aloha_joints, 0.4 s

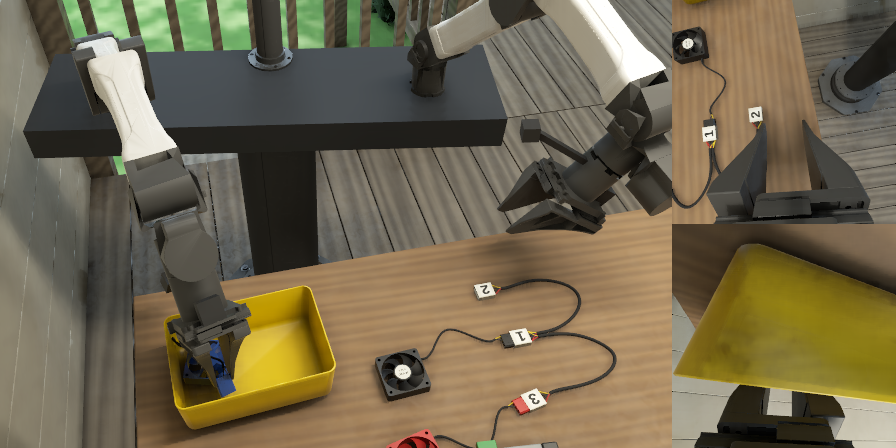R joints 23 70 31 36 89 -5, 665 -47 39, 63 28 -73, -45 89 -5, 20. L joints -25 45 65 83 59 66, 467 357 107, 4 -56 -83, -100 -8 1, 40. Camera 1116 80 808, -68 3 -74, 4 100 0
[-0.442, 0.789, 1.143, 1.452, 1.025, 1.150, 0.53, 0.398, 1.217, 0.535, 0.631, 1.559, -0.089, 0.27]

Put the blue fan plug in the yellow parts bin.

[-0.442, 0.789, 1.143, 1.452, 1.025, 1.150, 0.53, 0.398, 1.217, 0.544, 0.622, 1.559, -0.089, 0.47]
